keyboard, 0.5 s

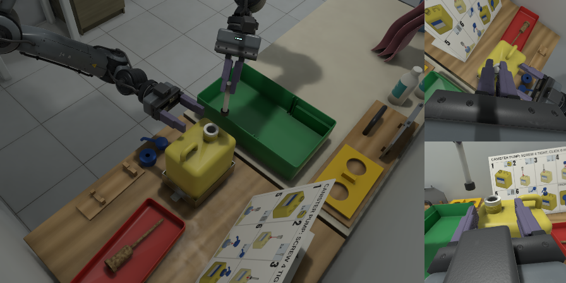R -8 690 558, 80 -3 -60, -60 -7 -80, 66. L 76 573 556, -17 70 -69, -97 0 23, 10. Base. Camera 887, 6 82 58, 100 -7 0

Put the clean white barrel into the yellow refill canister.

R> a28 r13 s7 i3 q9 j19 L> a29 f3 s28 x10
